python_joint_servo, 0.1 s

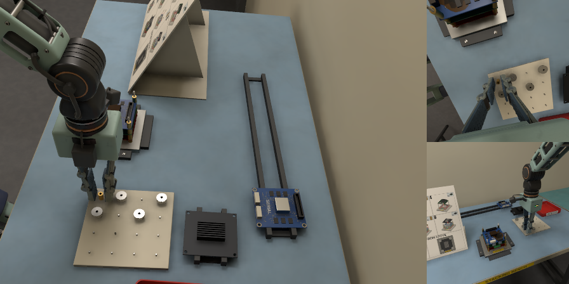R joints 20 14 15 118 -5 48 -91, 429 -43 32, 0 0 -100, 100 0 0, 18. Torso joints 225. Base. Camera 585 -499 675, 6 68 -73, 100 1 9
arm.servo_j([0.348, 0.246, 0.269, 2.067, -0.085, 0.838, -1.596])
arm.gripper.move(0.018)
torso.move(0.225)
base.move(0.000, 0.000, 0.000)

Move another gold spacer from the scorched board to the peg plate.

arm.servo_j([0.349, 0.236, 0.271, 2.059, -0.081, 0.855, -1.598])
